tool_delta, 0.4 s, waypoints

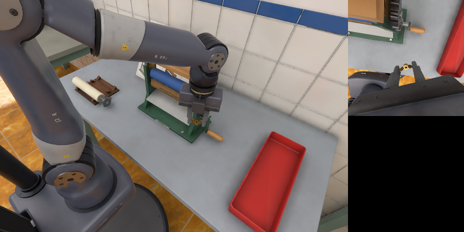R 78 417 373, 0 100 0, 97 0 -24, 33. Camera 607, 1 73 69, 100 -2 0

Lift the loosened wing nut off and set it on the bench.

R484500611500500500467
